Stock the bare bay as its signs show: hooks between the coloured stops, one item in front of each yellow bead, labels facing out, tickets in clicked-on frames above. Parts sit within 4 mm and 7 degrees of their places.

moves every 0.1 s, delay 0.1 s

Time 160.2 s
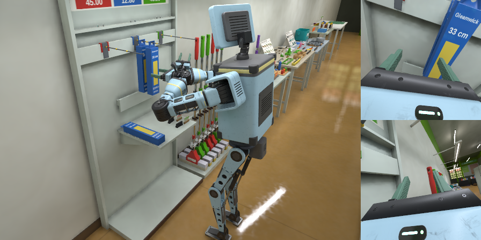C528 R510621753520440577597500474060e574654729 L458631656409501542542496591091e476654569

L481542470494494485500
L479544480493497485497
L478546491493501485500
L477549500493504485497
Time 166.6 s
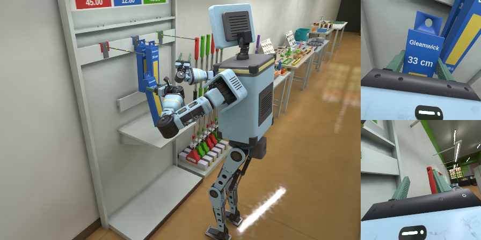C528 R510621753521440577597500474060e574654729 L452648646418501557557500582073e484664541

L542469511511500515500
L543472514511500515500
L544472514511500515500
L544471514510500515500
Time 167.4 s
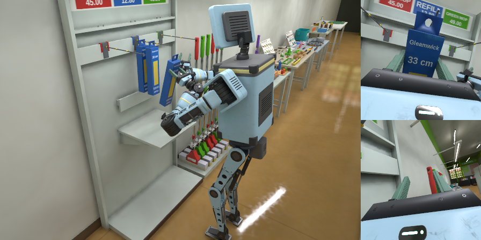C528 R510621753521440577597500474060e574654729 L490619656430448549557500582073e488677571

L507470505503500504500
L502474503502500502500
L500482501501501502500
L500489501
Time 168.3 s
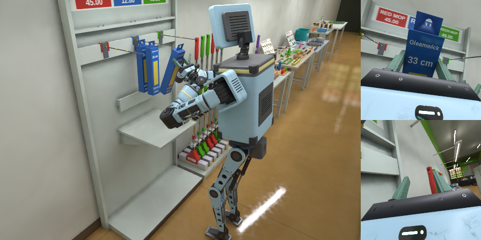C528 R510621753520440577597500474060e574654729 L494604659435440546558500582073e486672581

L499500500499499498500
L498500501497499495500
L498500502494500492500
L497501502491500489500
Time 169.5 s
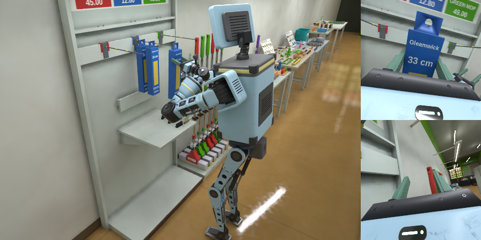C528 R510621753520440577597500474060e574654729 L492605660421471555557501582073e487669593

hold
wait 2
L499500501498499498500
L497499503496499496500
L494499506497500497500
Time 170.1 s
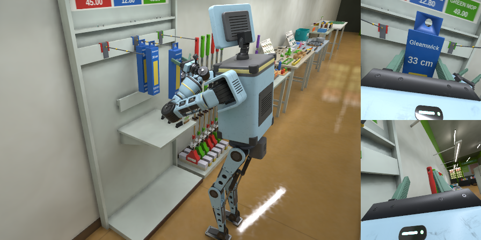C528 R510621753520440577597500474060e574654729 L492605660421473555556501583073e488668594

L491500507499500498500
L489503507499500499500
L488503509
L485503510
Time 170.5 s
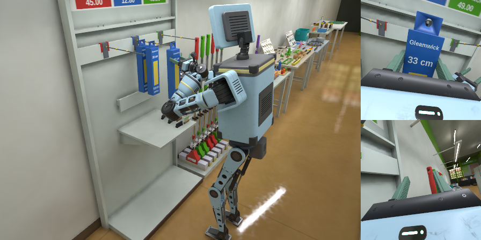C528 R510621753520440577597500474060e574654729 L488605663420478555556502583073e487667595

L483502512
L481501513
L480500514
L483501512
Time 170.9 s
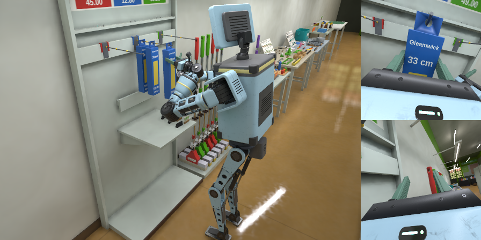C528 R510621753520440577597500474060e574654729 L481607668420478555556502583073e486667592

L487502509
L491502506
L494502504
hold
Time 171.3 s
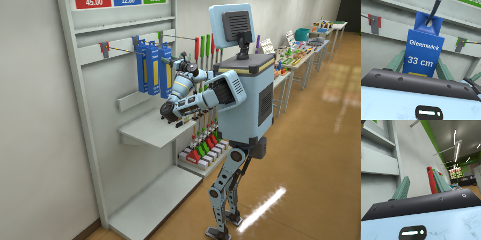C528 R510621753520440577597500474060e574654729 L475607672420478555556502583073e486667591

L499500501
hold
hold
hold
L501500500500500500518
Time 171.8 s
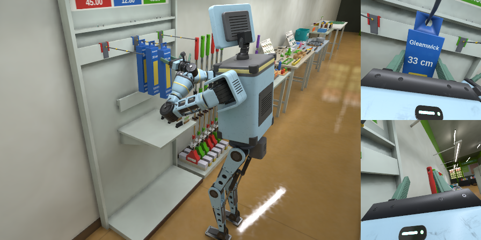C528 R510621753521440577597500474060e574654729 L474608673420478555556502583073e486667591

hold
hold
hold
L502501498
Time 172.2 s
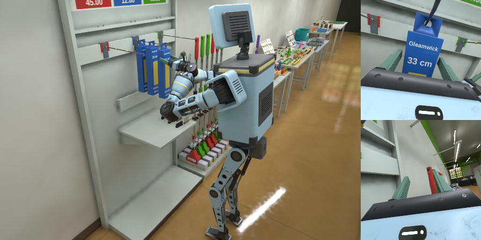C528 R510621753521440577597500474060e574654729 L474608673420478555556502583091e486667591

L506501495
L514501490
L523502484
L525503480
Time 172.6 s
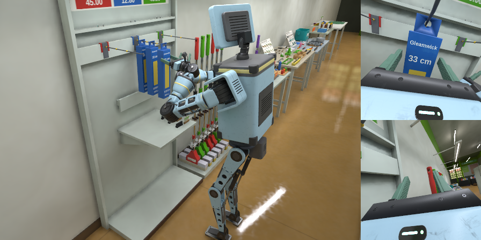C528 R510621753520440577597500474060e574654729 L477608671420478555556502583091e486667591

L520504479500502502500
L505506479501504505500
L487507478501507508500
L473508478500510511500
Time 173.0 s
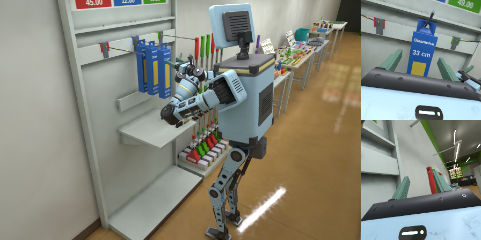C528 R510621753521440577597500474060e574654729 L485610662422475558559504581091e486670585

L465508478500512513500
L464509478501512512500
L468511479502512511500
L479513480504511507500
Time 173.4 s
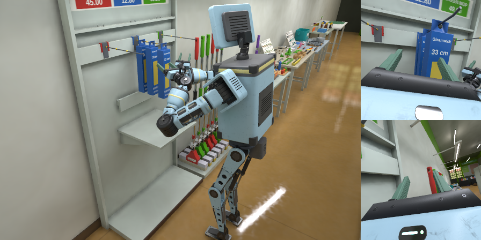C528 R510621753520440577597500475060e574654729 L471614652438462569570514570091e484668548

L492516481507509501500
L504519481510508495500
L511520481512507491500
L514520480513506490500
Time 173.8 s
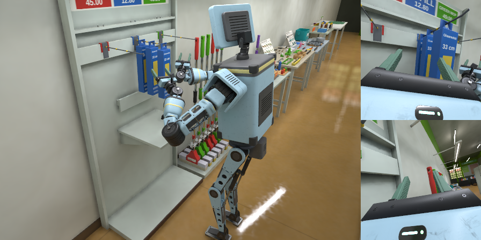C528 R510621753520440577597500475060e574654729 L466621644450454573579510561091e493671531

L515520480513506490500e534526487
L514521480513506489500
L514521481513506489500
L512521480512506491500
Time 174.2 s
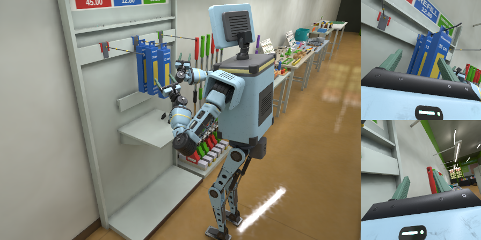C528 R510621753520440577597500474060e574654729 L473629635449448569584486552091e508682524

L507519480509505495500e537513485
L499518478504504501500e522495478
L490517477499502508500e501475470
L485516477496501513500e486461468
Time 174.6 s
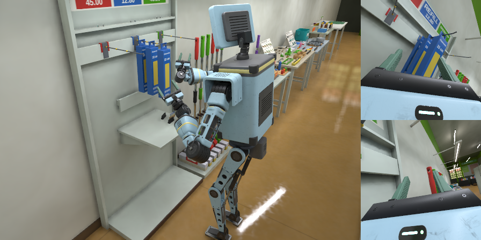C528 R510621753520440577597500474060e574654729 L476638626450444566587474543091e523687517

L483515477495501515500
L486511481495500513500
L490508487496500509500
L495505492498500505500
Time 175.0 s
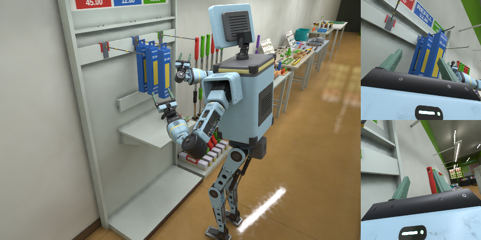C528 R510621753520440577597500474060e574654729 L469644616463440571590495543091e517670505

hold
hold
hold
B500499500
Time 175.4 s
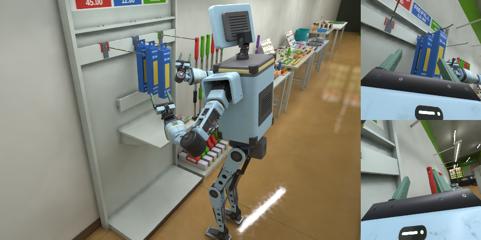C528 R510621753520440577597500474060e574654729 L468646614466440572590500543091e515666504

B498495500
B496489501
B495483502
B493477502
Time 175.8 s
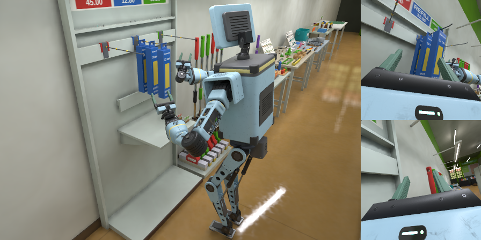C528 R512621754520440577597500475060e576654730 L470646616465440572590500543091e517666505

B492473502
B490470503
B490467503
B489465503
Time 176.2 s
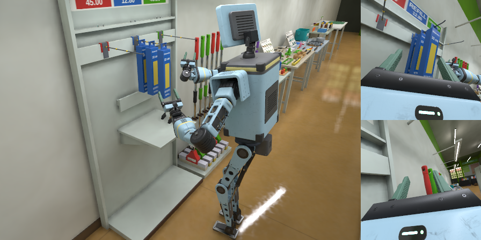C528 R521621762520440577597500475060e584654737 L481646623465440572590500544091e528666512

B489465503
B489465503
B489466503
L499500500 B490468503
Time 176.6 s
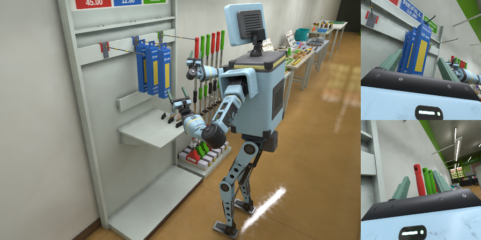C528 R533621772519440578597500476060e596654747 L494646632464440572590500545091e541666521

B491471503
B492475503
B494480502
B495485501
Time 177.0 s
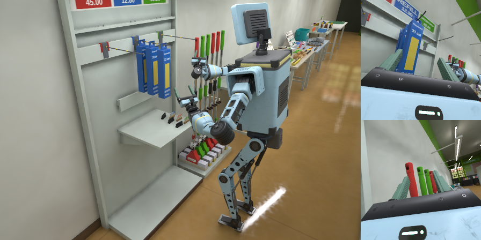C528 R542621779518440578597500477060e606654756 L504646639464440571589500545091e553666529

B497491501
hold
hold
hold
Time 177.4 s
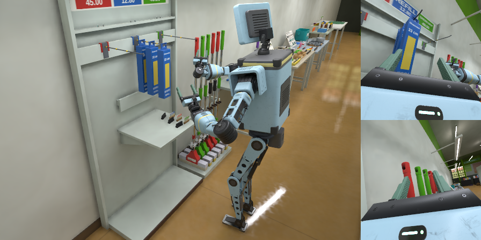C528 R544621781518440578597500477060e609654758 L506646641463440571589500546091e557666532

hold
hold
R496501504500500503500e495504493
R489503508499500506500e487507484
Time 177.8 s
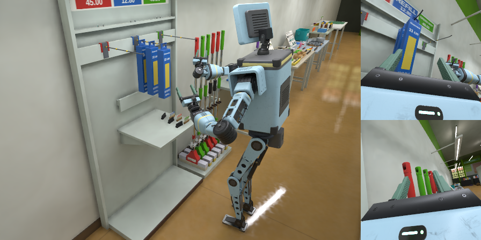C528 R544621781519440578597501477060e609654758 L506646641463440571589500546091e557666532

R482504514497500510500e478505473
R479503519496500513500e470497465
R484500519492501513500e471489468
R491497517488502511500e477482476
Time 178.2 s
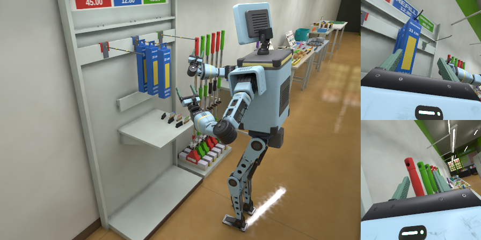C528 R536622788528448580596515476060e600655748 L506646641463440571589500546091e557666532

R496494514486502508500
R498491513487502506500
R497495510493502500500
R496498506500501495500
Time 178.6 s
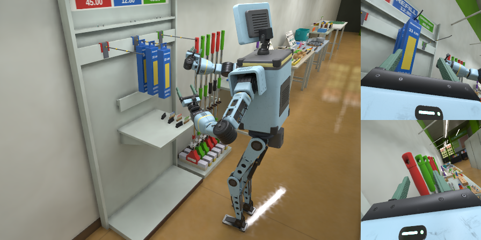C528 R535619794536466587593521469060e592647740 L506646641463440571589500546091e557666532

R495502503506499491500
R494503501510498488500
R493504501511498486500
R493502500511498487500
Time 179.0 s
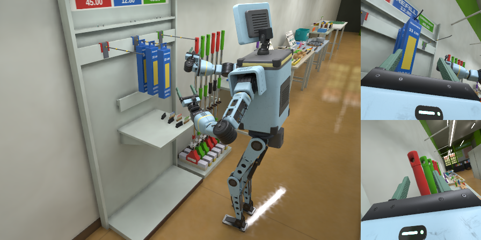C528 R532620795529453583595509472060e592648741 L506646641463440571589500546091e557666532

R495502500509499491500
R496502500506499494500
hold
R500500500501500499500
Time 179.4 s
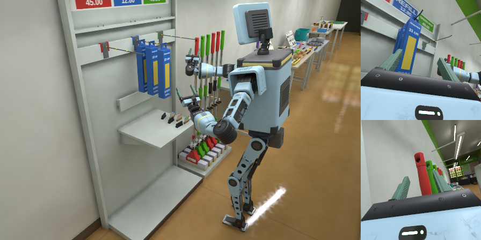C528 R530621795521440577597500474060e595651743 L506646641463440571589500546091e557666532

R500500499
hold
hold
hold
R502497507500499500492
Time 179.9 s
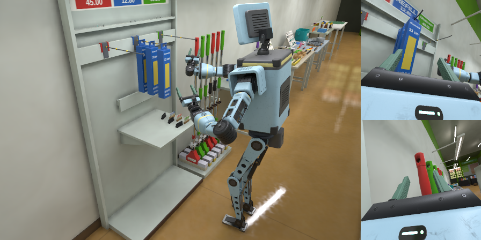C528 R530621795521440577597500474060e595651743 L506646641463440571589500546091e557666532

R505493514
R508491522
R509491526500500499500
R509494527
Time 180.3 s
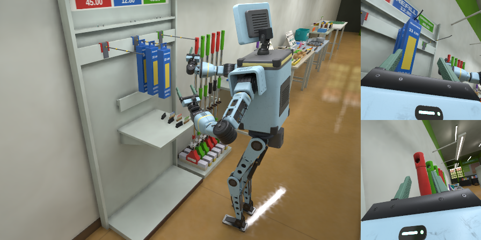C528 R532619800520440577597500475052e597651747 L506646641463440571589500546091e557666532

R507498525
R505500519
R503500513500500500460
R502500507499500500460
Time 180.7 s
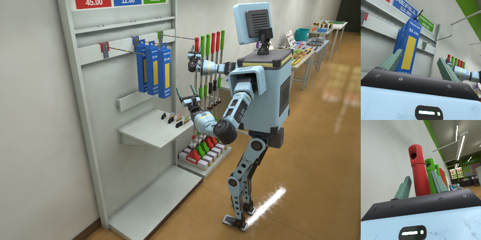C528 R535617810520440577597499475052e599649750 L506646641463440571589500546091e557666532

R501500503499500500460
R500500501500499500465
hold
R500500500500500500500
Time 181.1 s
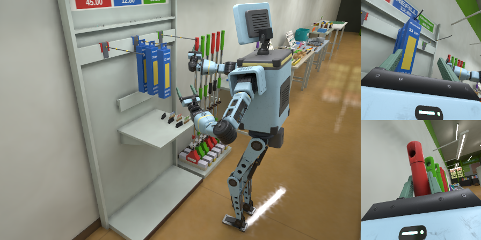C528 R535617813520440578597500475034e599649751 L506646641463440571589500546091e557666532

R500500500
hold
hold
R500499500
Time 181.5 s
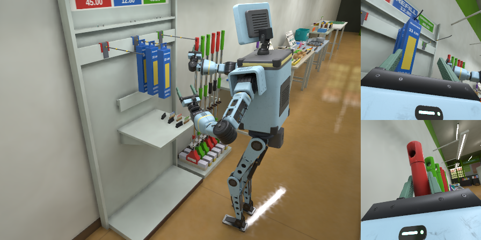C528 R535617812520440578597500475034e600649751 L506646641463440571589500546091e557666532

R500498500
R501495500
R502492499
R504488497
R507487495
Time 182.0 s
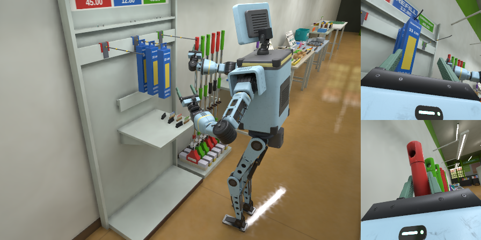C528 R536615812520440578597499475034e600649752 L506646641463440571589500546091e557666532

R511485493
R515484491501500501500
R520484488501499501500
R524485484501498501500
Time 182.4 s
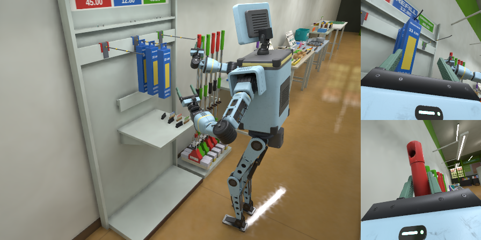C528 R541610809519441578597499476034e606651757 L506646641463440571589500546091e557666532

R527484481502495501500
R530484478502493501500
R531485475501491501500
R528486472501490501500e531505516
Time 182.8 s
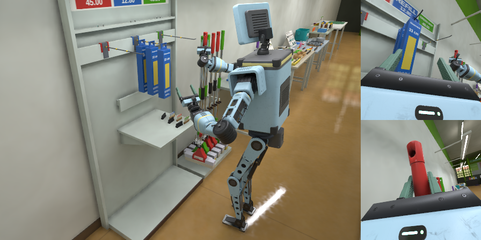C528 R553604800512440579599499485034e619656766 L506646641463440571589500546091e557666532

R523487468501487501500e526503513
R517489465501485502500e520504508
R510491461501485502500e511505503
R504491458501484502500e502504499
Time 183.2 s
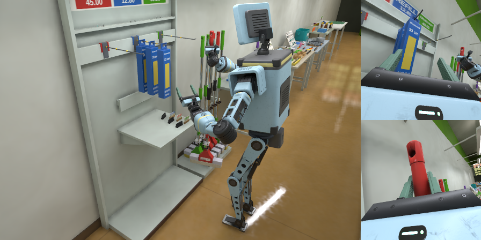C528 R562600786495440580600498505034e631658771 L506646641463440571589500546091e557666532

R496494454500484502500e493505495
R491496451500485502500e485505491
R486497448500485502500e479505487
R482497448501485502500e475505484
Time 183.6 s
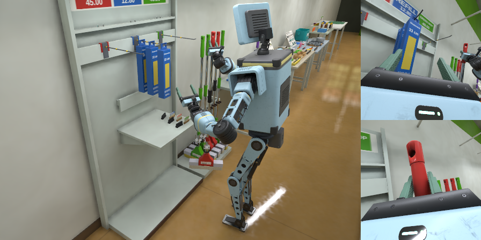C528 R560598766477441577596499528034e629660770 L506646641463440571589500546091e557666532

R481497447501485502500e474504482
R481498447500485501500e474503481
R483498448501485500500e476502481
R483499451501485499500e479503482
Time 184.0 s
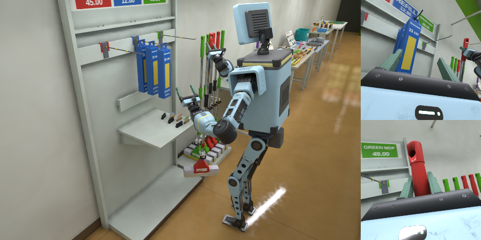C528 R552598743461440570587501549034e617662761 L506646641463440571589500546091e557666532

R484499454501484499500e482502483
R486498456501483499500e486500486
R487498459501483499500e489500488
R489498462501483500500e491500490
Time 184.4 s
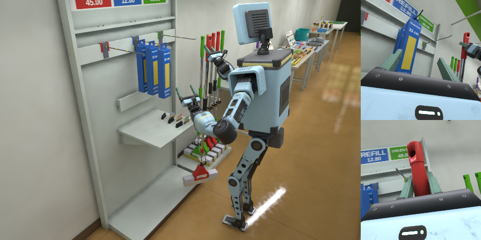C528 R546598723445440558572501569034e609664753 L506646641463440571589500546091e557666532

R490499465501482500500e494501494
R491499468501482500500e496500497
R493498472500483500500e498499499
R494497474500484500500e499498500
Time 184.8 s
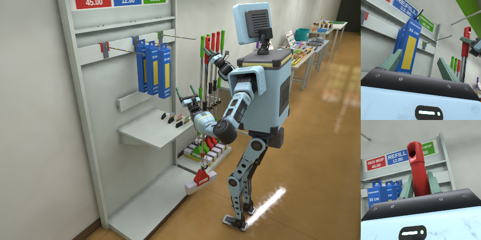C528 R542598708431440541551500586034e606664749 L506646641463440571589500546091e557666532

R495498477501486500500e499498501
R495499480501488500500e499499501
R496498484501490500500e500498502
R498497488501492500500e500497502
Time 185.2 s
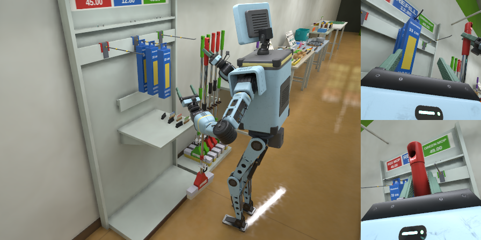C528 R539598698425440527533501594034e605664749 L506646641463440571589500546091e557666532

R499498492501495500500e500498502
R499499495500497499500e499499501
R499498498e499498501
Re500499501
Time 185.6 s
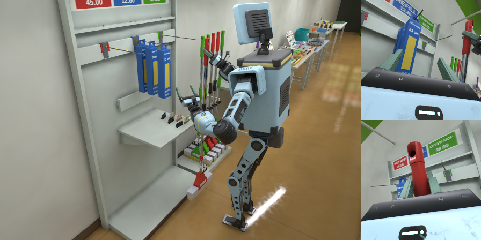C528 R539598695423440521526500597034e605664749 L506646641463440571589500546091e557666532

R500498500500500500500
R500498500
hold
B500502500
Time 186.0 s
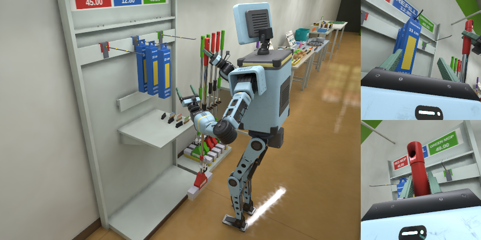C528 R539598695422440521526500597034e606663749 L506646641463440571589500546091e557666532

B500504500
B500506500
B501508500
B501511500
